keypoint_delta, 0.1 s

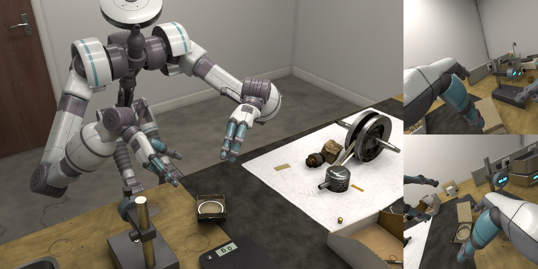R -113 742 1035, 79 61 -3, -4 1 -100, 86, tips 22 -14 152, 22 130 153, 9 55 92. L 45 650 971, -38 78 -49, 2 54 84, 119, tips 22 14 152, 30 -130 154, 6 -130 154. Camera 875, -2 51 86, 100 4 0

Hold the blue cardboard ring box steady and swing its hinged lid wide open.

R499499500501499506501500497t500500500i500500500m500500500 L500500500500500500500500500t500499500i500500500m500500500
